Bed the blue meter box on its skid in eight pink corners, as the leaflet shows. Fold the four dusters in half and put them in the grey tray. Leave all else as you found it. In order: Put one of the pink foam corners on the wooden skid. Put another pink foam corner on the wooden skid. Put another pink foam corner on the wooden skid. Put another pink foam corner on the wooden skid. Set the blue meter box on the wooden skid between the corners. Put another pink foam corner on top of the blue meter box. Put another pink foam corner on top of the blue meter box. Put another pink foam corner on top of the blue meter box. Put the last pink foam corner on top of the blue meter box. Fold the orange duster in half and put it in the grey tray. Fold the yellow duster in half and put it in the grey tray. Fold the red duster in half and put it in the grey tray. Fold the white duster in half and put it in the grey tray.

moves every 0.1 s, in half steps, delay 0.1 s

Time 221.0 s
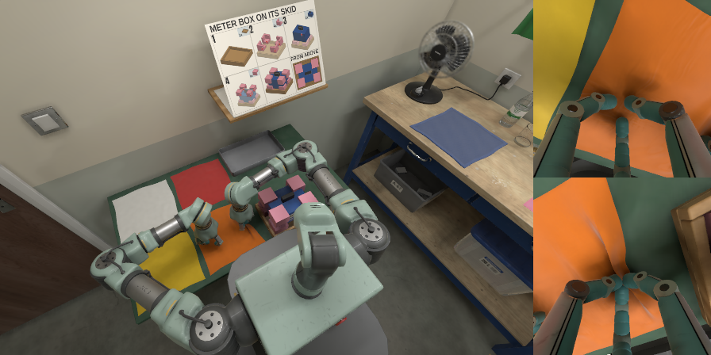C554 R476741370500600500587500450001t500492645i508504645m493504645e537669401 L444741351499600500500500600003t500507642i506496641m487493642e395677303

R501498498 L501498498t500505505i506498506m493496507
Lt500505505m498499508
Li505499505
R503498499 Li502500502m500500502
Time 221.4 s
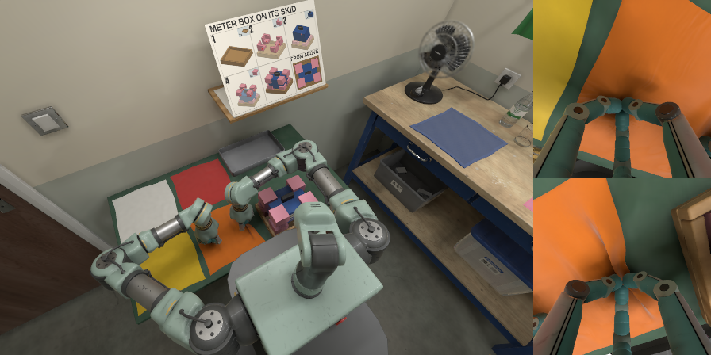C554 R476741369500600500587500450001t500492645i508504645m493503645e537669401 L445741351500600500501500600003t500508645i508494645m490495645e395677303

Lt500496498i494504497m505503497
Rt500514492i480489486m519490487 Lt500486492i482511488m517509488
Rt500521485i471484476m527485477 Lt500478486i473516478m526515479
Rt500522485i471484475m528485476 Lt500478485i474516477m526514478
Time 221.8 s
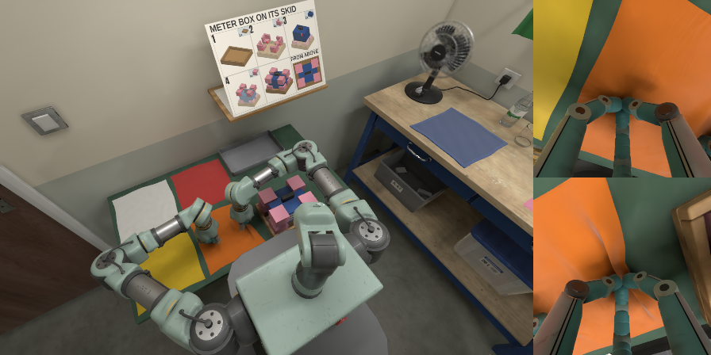C554 R476741369500600500587500450000t500492645i508504645m493503645e537669401 L444741351500600500500500600000t500506644i505496644m493497644e395677303

hold
Lt500500502i500501502m500499503
hold
Lt500499502i499501502
Lt500496501i497503501m503502501
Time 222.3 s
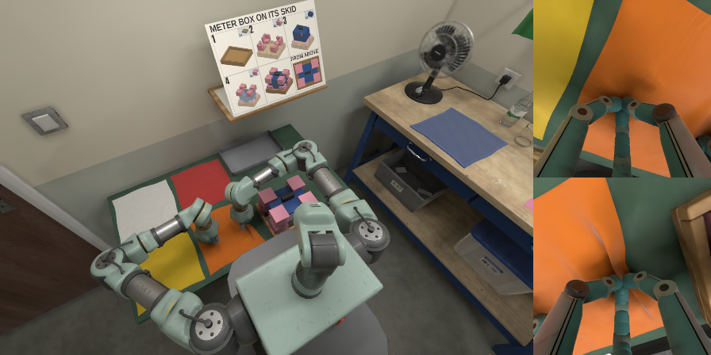C554 R476741369499600500587501450000t500493645i508504645m493503645e537669401 L444741351500600500500500600000t500507647i506496647m493496646e395677303

L501498498t500495500i496503500m504502500
Lt500494500i495504500m505503500
Li494504499m507504499
Lt500492496i491506495m509505495
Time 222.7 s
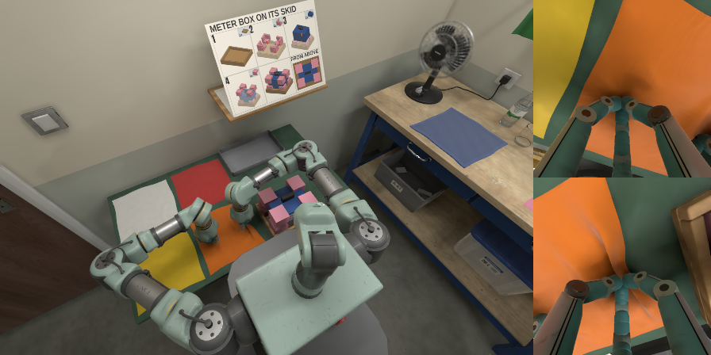C554 R476741369500600500587500450000t500493645i508504645m493503645e537669401 L444740351500600500501500600000t500506649i505496649m493496649e394676303

Lt500480488i478514484m523513484
Lt500471480i467520471m533519471
R503494499 L503500499t500468477i465522466m535520467
R503490499 L503496499t500469478
R503484499 L503488499
R501480498 L503482499
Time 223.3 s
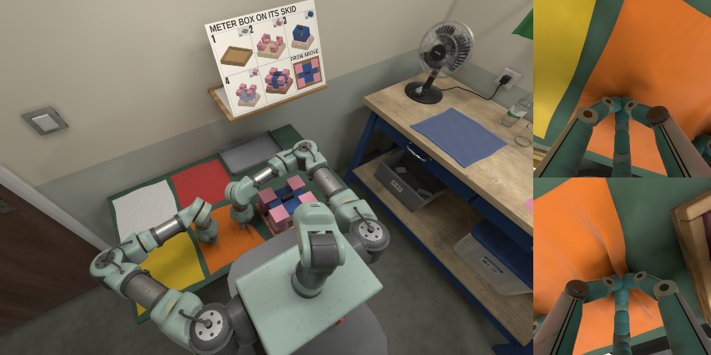C554 R476740370500600500587500450000t500493645i508504645m493503645e538668402 L444740351500600500500500600000t500505648i504496649m494497648e394676303

R501478498 L503476499
R501476498 L503476499
R503478499 L503476499
R503478499 L502476501t500499498i499502498m502501498
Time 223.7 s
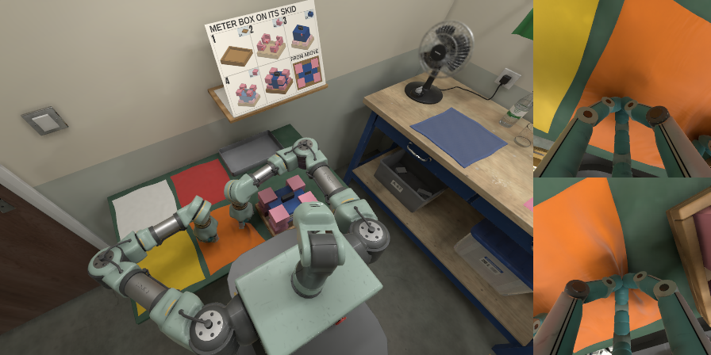C554 R476737369499600500587501450000t500493645i508504645m493503645e537665402 L444736351500600500500500600000t500505648i504496649m494497648e394674303

R503480499 L503480499
R503484499 L503484499t500499498
R503490499 Lt500492496i491507494m510506494
Lt500489494i487509492m514508492
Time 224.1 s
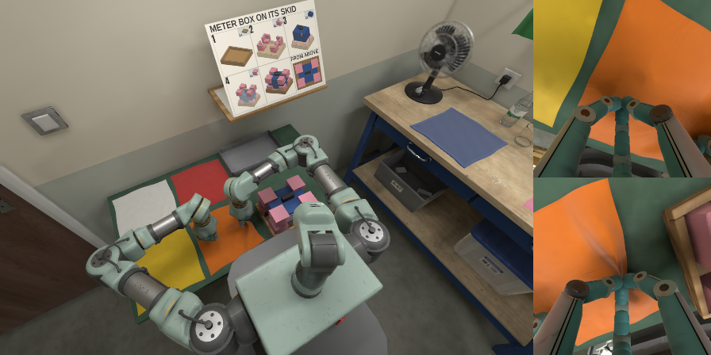C554 R476734370499600500587501450000t500493645i508504645m493503645e537663402 L444733351500600500500500600000t500507648i506495648m493496648e394672303

L503496499t500493496i492506495m509505495
Lt500496498i495503497m505503497
Lt500496498m506503497
hold
hold
hold
hold
hold
Lm506503497
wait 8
Lm506502497
hold
hold
hold
hold
hold
hold
hold
Lt500496498
Lt500496498
Lt500496498
Lt500496497
hold
Lt500498498i497502497m504502497
Lt500507500i505497499m495497499
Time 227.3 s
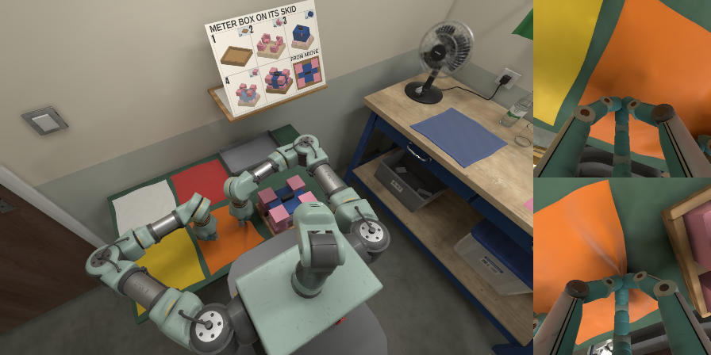C554 R476733370500600500587500450000t500493645i508504645m493503645e537663402 L444733351500600500500500600000t500507647i506496648m493496648e394672303

Lt500518499i515491499m485491499
Lt500521500i518489500m482489500
Li515492500
Lt500507500
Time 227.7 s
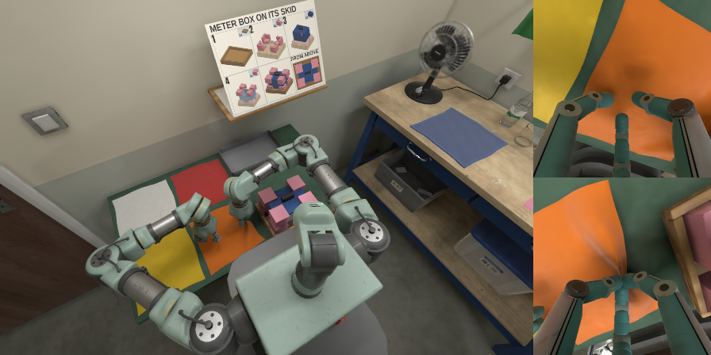C554 R476733370500600500587500450000t500493645i508504645m493503645e537663402 L444733351500600500500500600036t500527647i522486647m478487647e394672303

hold
Li501500500m499500500
Lt500499500
Li499501500m501501500
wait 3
L501500498t500507500i507496500m494496500
L501504498t500516500i514492500m486492500
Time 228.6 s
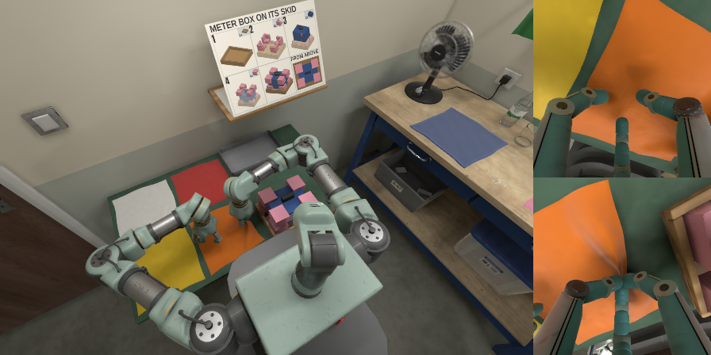C554 R476733370500600500587500450000t500493645i508504645m493503645e537663402 L444733351500600500500500600040t500528647i524486647m476486647e394672303

L501508498t500519500i517491500m484491500
L503508499t500513500
L503508499
L503508499
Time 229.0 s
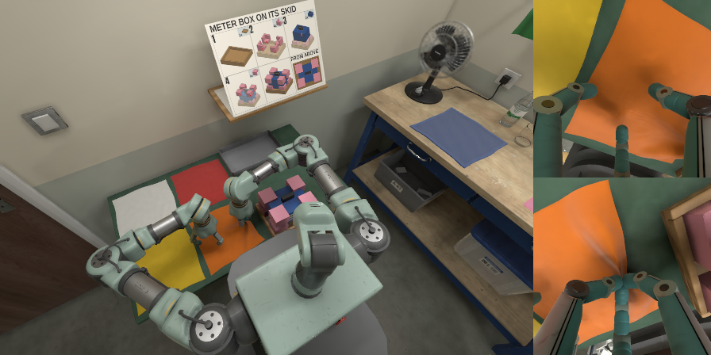C554 R476733370500600500587500450000t500493645i508504645m493503645e537663402 L444735351500600500500500600077t500547647i540477647m460477647e394673303

L503508499i501499500
L503508499
L503508499
L501508498
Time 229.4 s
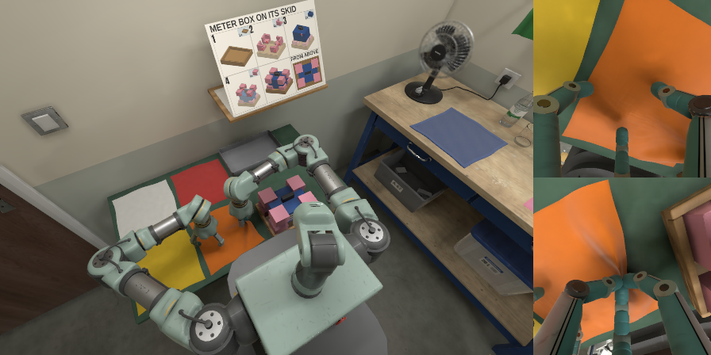C554 R476733370500600500587500450000t500493645i508504645m493503645e537663402 L444737351500600500500500600079t500548647i542476647m459476647e394674303

L501508498
L501508498
L501506498
L503506499
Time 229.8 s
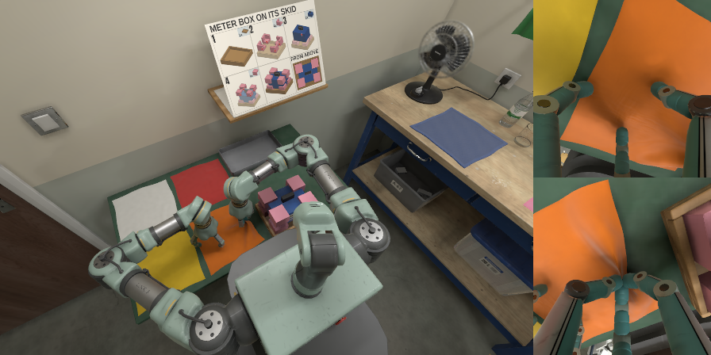C554 R476733370500600500587500450000t500493645i508504645m493503645e537663402 L444739351500600500500500600079t500548647i542476647m459476647e394675303

hold
L503500499
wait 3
L503498499
L503502499
L503506499
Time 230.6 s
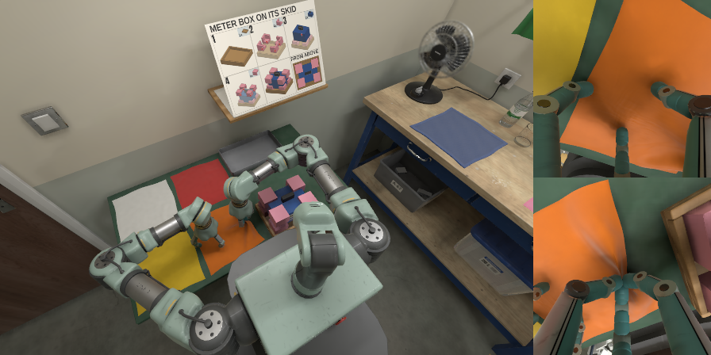C554 R476733370500600500587500450000t500493645i508504645m493503645e537663402 L444740351500600500500500600079t500548647i542476647m459476647e394676303

L501508498
L501506498
L501508498
Lm499499500
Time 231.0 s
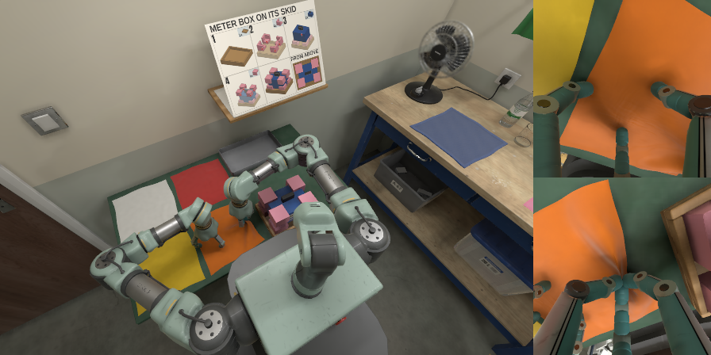C554 R476733370499600500587501450000t500493645i508504645m493503645e537663402 L444740351500600500500500600079t500548647i541476647m459476647e395677303

L501504498
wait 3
Lt500496500i497502500m503502500
R501496498 Lt500495500i496503500m504503500
Lt500495500
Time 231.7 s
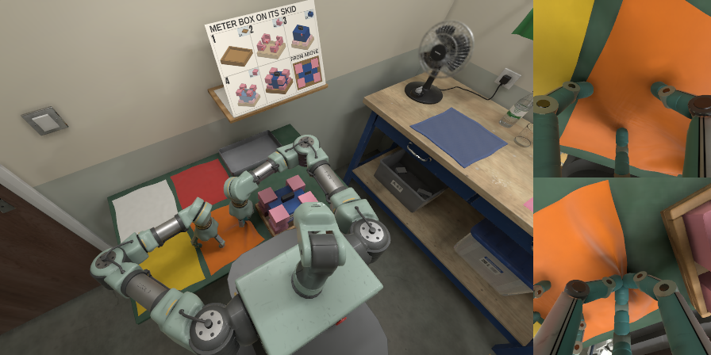C554 R476733370499600500587500450000t500493645i508504645m493503645e537663402 L444741351500600500500500600078t500546647i541476646m459476646e395677303

Lt500495500
Lt500495500
L503506499t500494499i496502500
Li499500500m501500500
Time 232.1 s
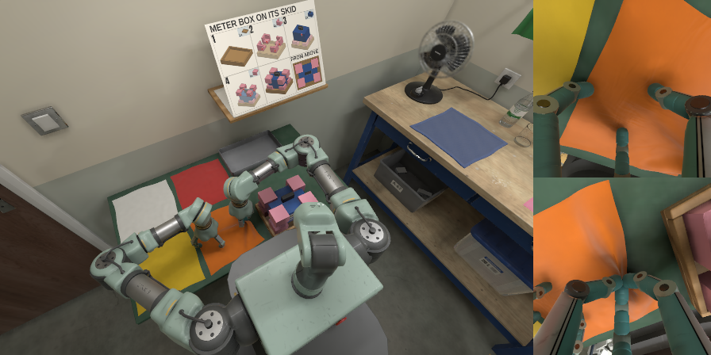C554 R476733369499600500587500450000t500493645i508504645m493503645e537663402 L444741351500600500500500600076t500543647i541476646m459477646e395677303

L503504499t500495500
Lt500495500i499500500
hold
Lt500495500i500501500m500501500
L502504496t500495500i500501500
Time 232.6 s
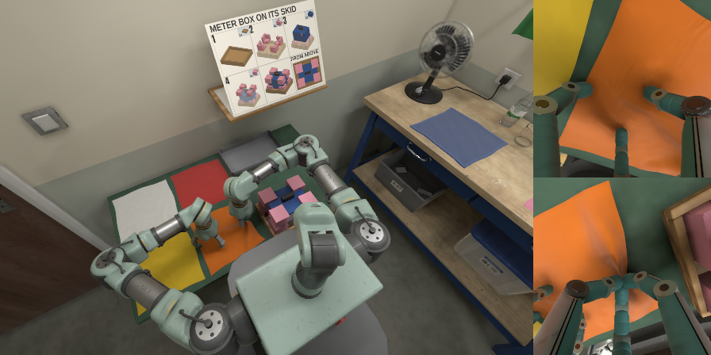C554 R476733369499600500587500450000t500493645i508504645m493503645e537663402 L444741352500600500500500600072t500537647i542475646m459475646e395677303

Lt500495500
Lt500495499i494504500m506504500
L502506496500498500500t500484495i480513496m520513496
Lt500474490i467520489m532520489
L501504498t500474489i464521486m536521486
Lt500479491i473515487m526515487
